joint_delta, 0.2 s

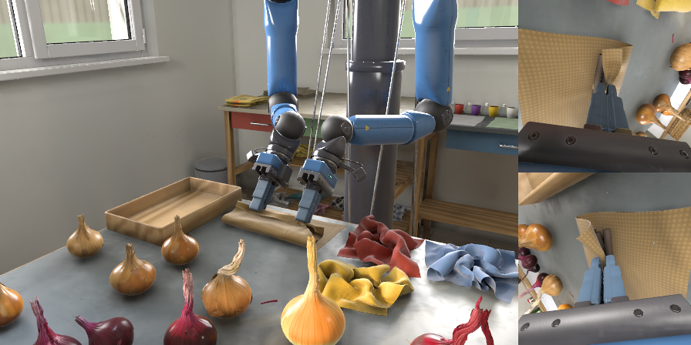R joints -37 -7 104 -26 -64 -49, 476 -24 41, 66 1 -75, -75 -2 -66, 7. L joints -25 -14 111 -19 -59 -60, 473 102 43, 66 0 -75, 75 3 66, 2. Torso joints 655. Base. Camera 1262 589 452, -75 -58 -31, -60 80 -3

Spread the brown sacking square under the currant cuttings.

R488489487474528529499 L489488485474538529501
